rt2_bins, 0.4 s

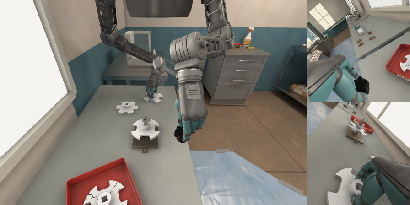R 47 -35 908, -1 -1 -100, 78 -62 0, 33, tips 15 22 124, 24 70 125, 6 70 125, -10 40 62. L 611 -60 1120, 0 -1 -100, -99 11 0, 19, tips 14 -22 124, 15 -68 125, 7 -45 62, -10 -43 56. Base. Camera 873 -196 1407, -82 16 -55, 19 98 0

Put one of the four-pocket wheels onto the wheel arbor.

0 139 125 173 128 126 130 208 128 128 128 128 128 128 128 128 128 128 128 126 128 128 128 128 128 128 242 128 128 128 128 128 128 128 128 128 128 128 128 128 128 128
